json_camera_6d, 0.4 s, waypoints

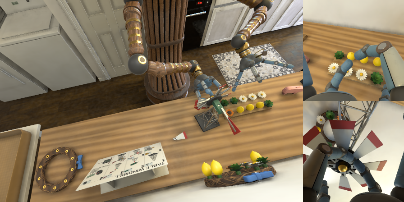R 368 -8 816, 31 81 -49, 76 -52 -39, 7, tips 0 -13 163, 134 0 165, 0 14 163, -133 0 168. L 656 -114 838, 43 90 -8, -58 21 -79, 13, tips 0 16 163, 146 0 158, 0 -16 163, -146 0 158. Base. Camera 1754, -9 -46 -88
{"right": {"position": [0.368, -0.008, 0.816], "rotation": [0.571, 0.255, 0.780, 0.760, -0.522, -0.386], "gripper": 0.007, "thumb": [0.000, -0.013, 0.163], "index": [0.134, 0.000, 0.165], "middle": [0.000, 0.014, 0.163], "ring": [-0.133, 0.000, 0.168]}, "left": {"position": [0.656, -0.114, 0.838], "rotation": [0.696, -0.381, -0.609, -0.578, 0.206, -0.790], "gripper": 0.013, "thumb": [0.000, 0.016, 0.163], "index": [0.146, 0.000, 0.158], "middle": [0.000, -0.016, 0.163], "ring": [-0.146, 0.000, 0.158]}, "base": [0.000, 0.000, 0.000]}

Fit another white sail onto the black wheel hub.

{"right": {"position": [0.360, -0.002, 0.820], "rotation": [0.320, 0.402, 0.858, 0.896, -0.423, -0.136], "gripper": 0.000, "thumb": [0.000, -0.008, 0.159], "index": [0.134, 0.000, 0.165], "middle": [0.000, 0.006, 0.158], "ring": [-0.133, 0.000, 0.169]}, "left": {"position": [0.656, -0.114, 0.838], "rotation": [0.695, -0.382, -0.609, -0.578, 0.207, -0.790], "gripper": 0.014, "thumb": [0.000, 0.016, 0.163], "index": [0.145, 0.000, 0.158], "middle": [0.000, -0.016, 0.163], "ring": [-0.146, 0.000, 0.158]}, "base": [0.000, 0.000, 0.000]}
